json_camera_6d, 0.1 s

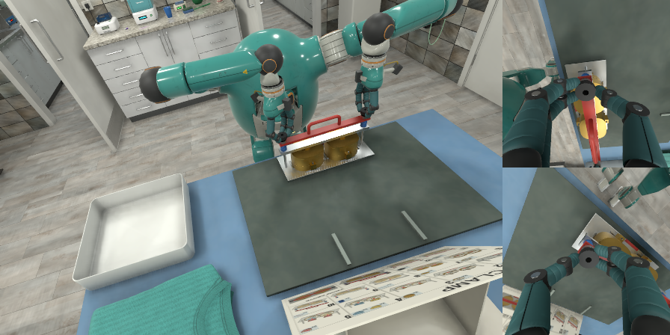R 90 -97 820, 21 70 69, 58 -65 48, 20, tips 0 -17 145, 12 19 146, -12 20 147. L 351 -177 834, 17 70 69, 6 69 -72, 19, tips 0 20 145, 12 -17 146, -12 -17 146. Base. Camera 686, -18 -70 -70
{"right": {"position": [0.090, -0.097, 0.820], "rotation": [-0.785, -0.299, 0.542, 0.583, -0.653, 0.484], "gripper": 0.020, "thumb": [0.000, -0.017, 0.145], "index": [0.012, 0.019, 0.146], "middle": [-0.012, 0.020, 0.147]}, "left": {"position": [0.351, -0.177, 0.834], "rotation": [0.984, -0.163, -0.072, 0.062, 0.693, -0.718], "gripper": 0.019, "thumb": [0.000, 0.020, 0.145], "index": [0.012, -0.017, 0.146], "middle": [-0.012, -0.017, 0.146]}, "base": [0.000, 0.000, 0.000]}

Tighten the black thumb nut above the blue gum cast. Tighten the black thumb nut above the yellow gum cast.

{"right": {"position": [0.089, -0.098, 0.820], "rotation": [-0.427, -0.565, 0.706, 0.881, -0.437, 0.183], "gripper": 0.005, "thumb": [0.000, 0.012, 0.129], "index": [0.012, -0.005, 0.136], "middle": [-0.012, -0.005, 0.136]}, "left": {"position": [0.350, -0.178, 0.834], "rotation": [0.899, 0.185, -0.397, -0.406, 0.692, -0.596], "gripper": 0.005, "thumb": [0.000, -0.012, 0.128], "index": [0.012, 0.005, 0.136], "middle": [-0.012, 0.007, 0.135]}, "base": [0.000, 0.000, 0.000]}
